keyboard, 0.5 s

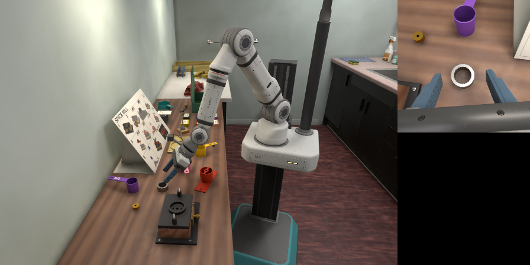R -147 633 879, -65 76 -10, -15 1 99, 67. Base. Camera 704, -1 45 89, 100 2 0

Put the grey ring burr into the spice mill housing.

> a17 f38 s6
